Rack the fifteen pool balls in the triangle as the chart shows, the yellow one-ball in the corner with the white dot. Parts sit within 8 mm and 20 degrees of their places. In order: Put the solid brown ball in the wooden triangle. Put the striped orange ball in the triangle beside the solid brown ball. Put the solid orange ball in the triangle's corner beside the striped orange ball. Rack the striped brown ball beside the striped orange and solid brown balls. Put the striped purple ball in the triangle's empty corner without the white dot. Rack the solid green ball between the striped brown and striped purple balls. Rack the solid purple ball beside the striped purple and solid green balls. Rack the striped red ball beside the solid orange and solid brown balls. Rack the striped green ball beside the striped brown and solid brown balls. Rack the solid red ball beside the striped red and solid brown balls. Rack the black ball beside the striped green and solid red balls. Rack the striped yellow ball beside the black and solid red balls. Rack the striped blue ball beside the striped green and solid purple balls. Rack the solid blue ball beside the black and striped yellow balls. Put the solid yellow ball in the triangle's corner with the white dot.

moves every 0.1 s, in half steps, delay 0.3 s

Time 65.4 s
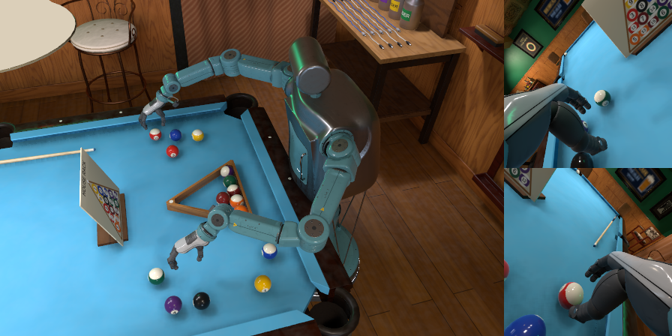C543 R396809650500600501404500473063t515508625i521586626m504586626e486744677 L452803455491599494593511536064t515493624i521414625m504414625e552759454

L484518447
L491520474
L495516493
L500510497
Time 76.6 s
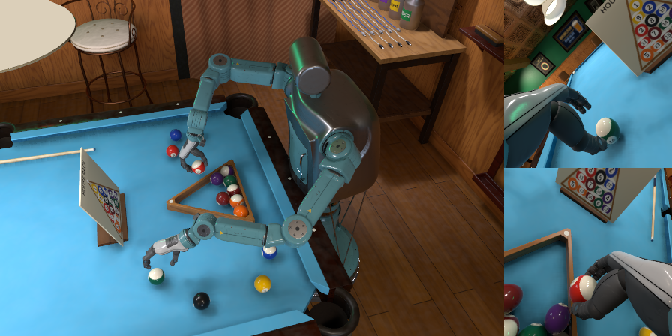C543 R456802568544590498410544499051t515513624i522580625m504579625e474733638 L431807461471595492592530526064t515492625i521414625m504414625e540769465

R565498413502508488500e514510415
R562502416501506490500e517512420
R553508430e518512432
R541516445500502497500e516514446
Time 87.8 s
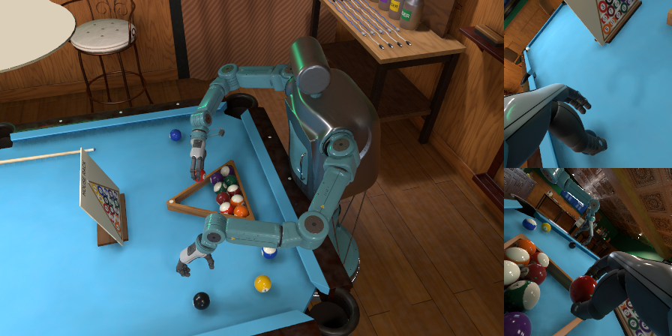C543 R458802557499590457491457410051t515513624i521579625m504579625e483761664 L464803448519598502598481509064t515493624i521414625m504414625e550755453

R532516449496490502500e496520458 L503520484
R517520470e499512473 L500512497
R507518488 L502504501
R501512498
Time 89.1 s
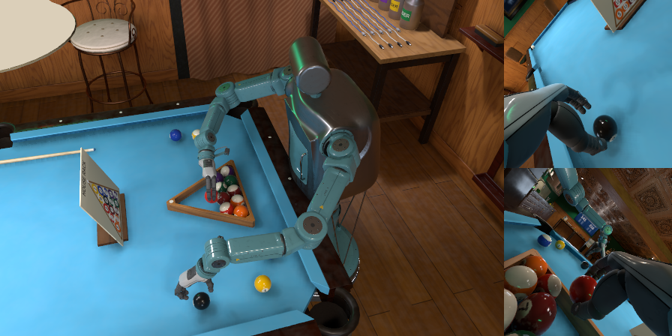C543 R469809539504587450508450414051t515513624i521579625m504579625e482771651 L464810436517598502598483510064t515493624i521414625m504414625e549756455

R500540500 L507538501
R500528500 L504526501
R500516500 L503516500
hold
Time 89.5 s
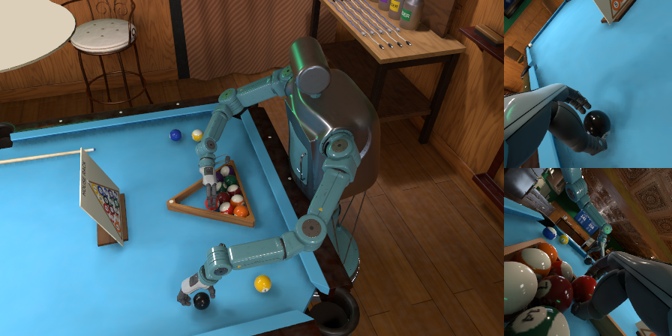C543 R469819539504586450508450414051t515513624i521579625m504579625e486778649 L465819436517598502598483510064t515493624i521414625m504414625e549760455

R500502500 L500502500
hold
hold
Rt501511499i500494499m500497499 Lt500497500i500503500m500503500
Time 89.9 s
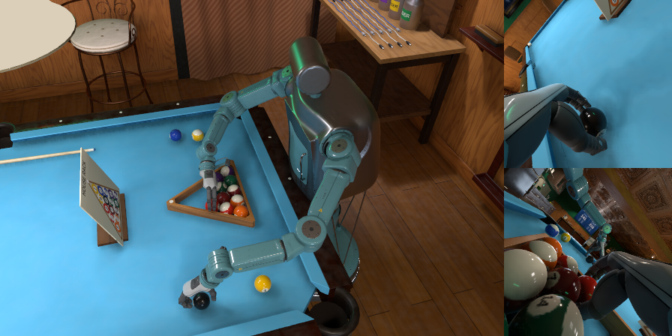C543 R469821538503586450508450414051t515513624i521579625m504579625e487780649 L466822436517598502598483510064t515493624i521414625m504414625e549761456

Rt500504500i500498500m500499500 L501502498t500494500i500505500m500505500
Rt500499500i500501500m500501500 Li500505500m500505500
Rt500499500i500501500m500501500 Lt500495500i500505500m500505500
R500492503t500499500i500502500m500502500 Lt500501500i500501500m500505500
R501482506t500498500i500503500m500503500 Lt500501500m500505500
R499468510t500496500i500505500m500505500e487474515 Lt500497500i500502500m500501500
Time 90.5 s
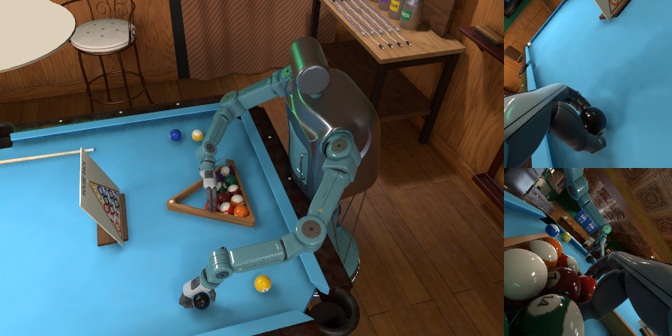C543 R469822538503586450508450414054t515511624i521580625m504580625e487780649 L466822436517598502598483510055t515488624i521418625m504419626e549761456

R499454517e484464523 Lt500490499i500505499m500501499
R493442533501500498500t500498500e485456537 Lt501485498i499508499m500502499
R492438550504502498500 Lm500503499
R487448572507502498500 L502492501t501486498i499510499m500506499
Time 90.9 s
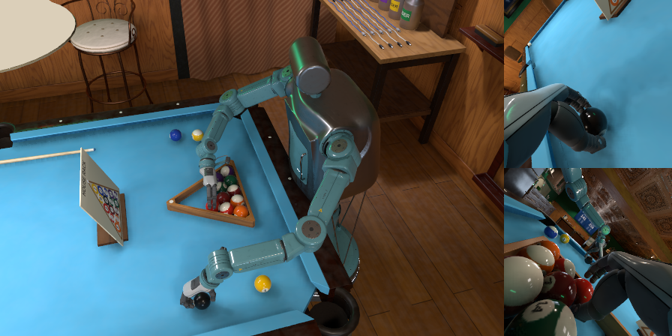C543 R469816540503586450508450414061t515508624i521584625m504584625e485775652 L466822436517598502598483510054t515489625i521420625m504421626e549762456

R482466590508504499500 L502482501
R479482600510504501500 L499462502t500487499i500510499
R478492601511504499500t500501500e528474570 L498446506
R479498603511504499500e531474565 L499434523501498498500
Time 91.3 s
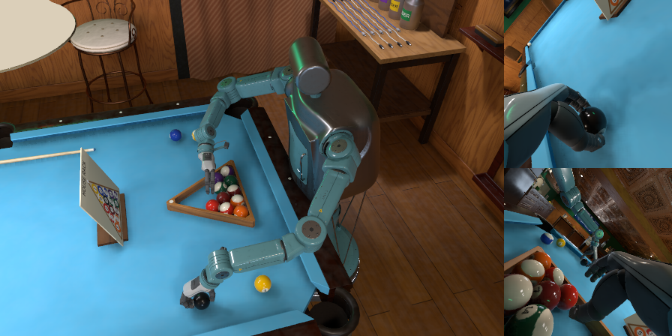C543 R466805553503588453506453412063t515507624i521586625m504585625e485766665 L466821436517598502598483510051t515487624i521420625m504421625e550761455

R478500601511504499500e534476562 L500430544501498496500
R479500603510504498500e535478558 L497446573501498493500
R476500603510504498500 L495468593502496491500
R476498603511504499500 L495486605502494491500
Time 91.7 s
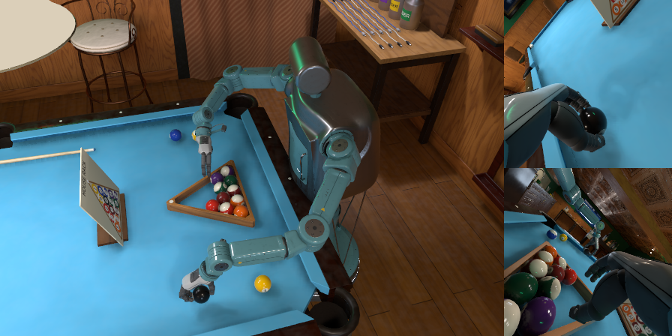C543 R462803575501591460503460409063t515508624i521586625m504585625e492760680 L466810439518598502598482511051t515487624i521421625m504422625e551756453

R478498601512504502500 L497492610503496490500e478498510
R478500601510504501500 L497496610503496490500e469498516
R476500603511504499500 L497498607502496488500e465502520
R476498603511504499500 L495498608502496488500e460506526
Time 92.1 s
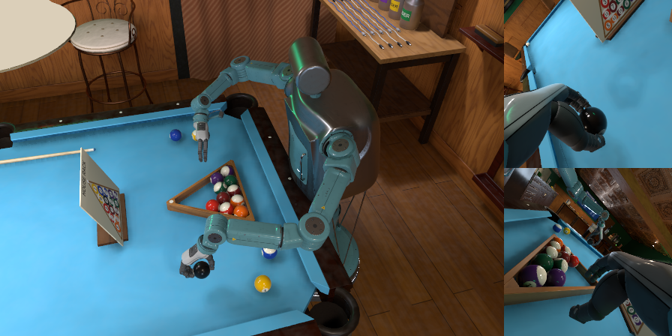C543 R457803597501594466500466406063t515508624i521586625m504585625e500756691 L465804459524597503596476513051t515487624i521421625m504422625e548756454

R478498601511506499500 L497498610503496490500e456506531
R478500601511506499500 L497498610503494490500e453506534
R478500601510504501500 L497498607503494490500e449506539
R476500600510504501500 L495498608502496491500e449506546
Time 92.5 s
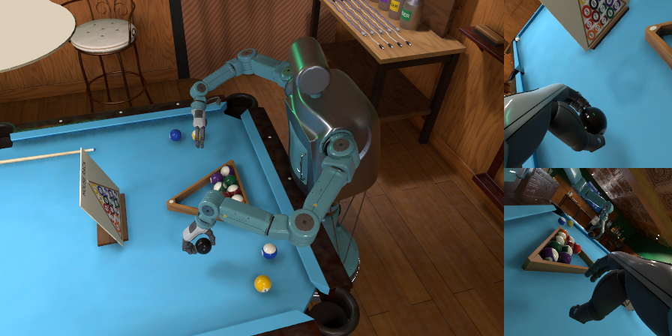C543 R452803619500596474497474404063t515508624i521586625m504585625e506751697 L465803482531595505594468516051t515487624i521421625m504422625e540756460

R477502596508504499500 L495498608502496491500e448504550
R482510581506502499500 L498498608503496490500
R486518561 L497498607503496490500
R493522533 L495498608501496490500
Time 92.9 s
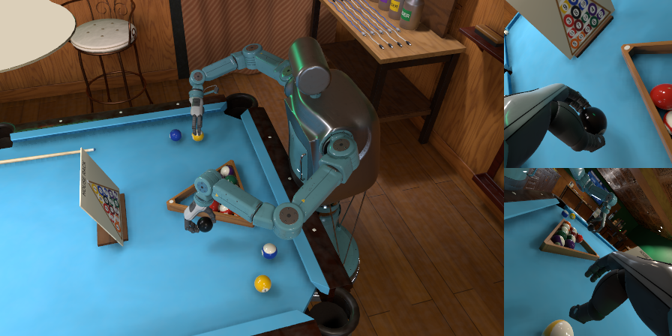C543 R447803641499598481493481402063t515508624i521586625m504585625e510748700 L465803505537592508591462519051t515487624i521421625m504422625e529758469

R498520512 L495498608501496490500
R500512500 L498500605502496491500
L497502600504496493500
L499508585
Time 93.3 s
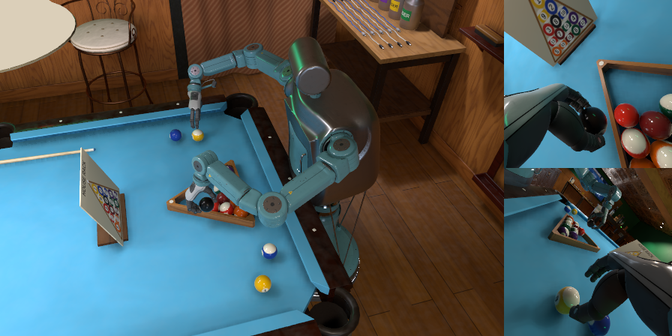C543 R445807652499598482493482402063t515508624i521586625m504585625e510749700 L465802529544589510587455521051t515487624i521421625m504422625e518759483

R500500500 L499516567e482500550
L499520538500500500500
L498518514
L500514503
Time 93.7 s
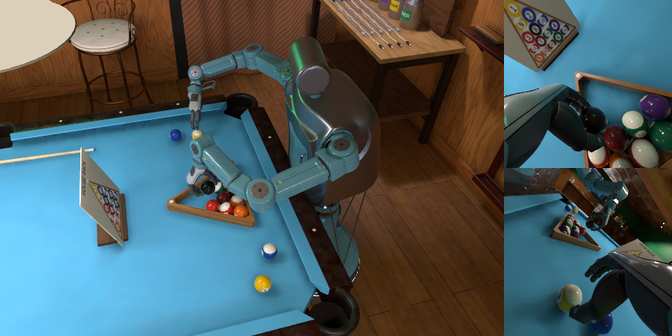C543 R445808652499598482493482402063t515508624i521586625m504585625e510749700 L464804548548587513584450522051t515487624i521421625m504422625e513759497

L500504500
hold
hold
R501512498 L498510499
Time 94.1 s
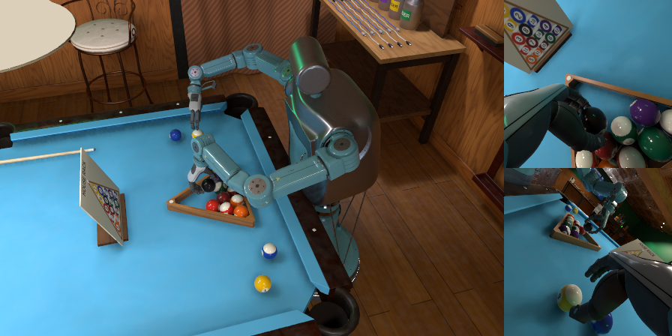C543 R445808651499598482493482402063t515508624i521586625m504585625e510749700 L464807552548587513584450522051t515487624i521421625m504422625e513760498

R500524497502500501500 L498526499
R498540493 L498542499
R499548492 L498552499498498499500
R502546491500502500500 L500550500
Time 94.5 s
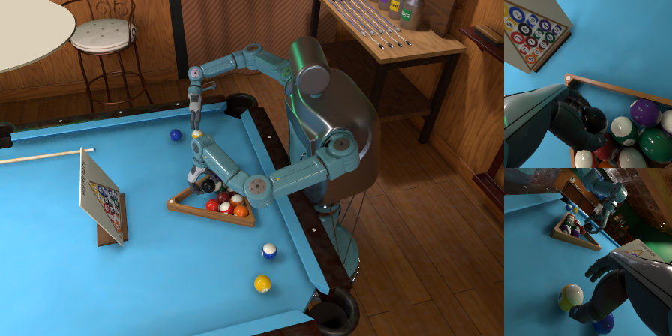C543 R445810651499598483493483402063t515508624i521586625m504585625e510750700 L464809552548587513584450522051t515487624i521421625m504422625e513761498

R498536493 L500540500500500500500
R498524496 L500526500
R500514497 L500516500
R501508498 L500506500
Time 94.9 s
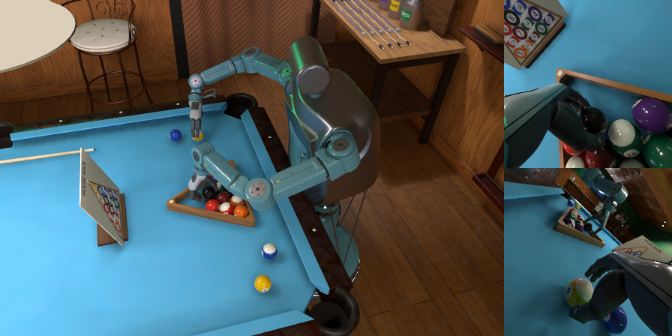C543 R445819650499598483492483402063t515508624i521586625m504585625e508754698 L464820552548587513584450523051t515487624i521421625m504422625e514766500

hold
hold
hold
R500500500t500506500i500495500m500495500 L500500500t501493500i500505500m500502500
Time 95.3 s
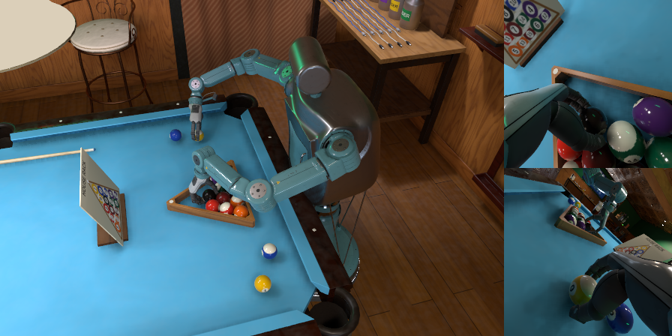C543 R445822649499599483492483402063t515508624i521586625m504585625e508755698 L464822552548587513584450523051t515487624i521421625m504422625e515767500

Lt500501500i500501500m500501500
Ri500495500m500495500 Li500499500m500499500
Rt500505500i500495500m500495500 L500498500t500501500i500498500m500498500
Rt500500501i500499500m501500500 L498490499t500501500i500498500m500497500
Rt500505500i500497500m500499500 L494480498t500502500i500497500m500497500
R498502499t501511499i499494499m500498499 L490464497t500504500i500496500m500495500
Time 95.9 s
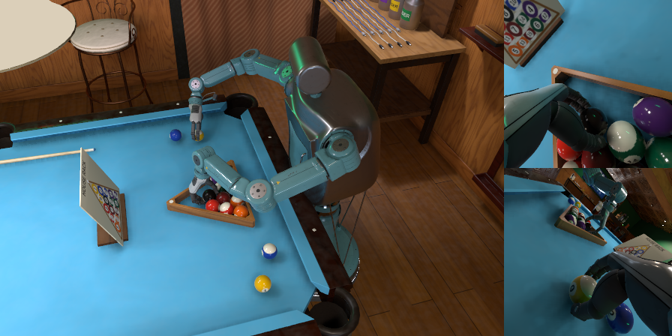C543 R445822649499599483492483402054t515512624i521582625m504581625e508755698 L464822552548587513584450523055t515489624i521419625m504421626e515767500

Rt501515498i499492499m500496499 L491448492t500503500
R500500500t501513498 L502434476500504503500
Rt501514498i500490499m500494499 L519430456499508504500e509468442
R501492498 L542448434499510504500
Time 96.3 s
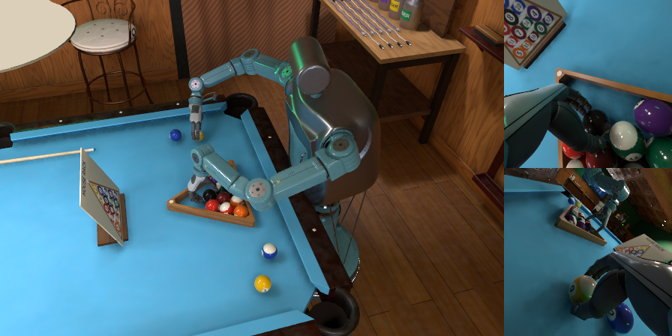C543 R445822649499599483492483402052t515513624i521581625m504580625e508755697 L463816551548587513584450523061t515492624i522415625m504416626e513764500

R501480498 L563472422501512506500
R500460497 L573488415499514507500
R501446493 L576494415499514507500
R504432477497498500500 L575498417499514507500
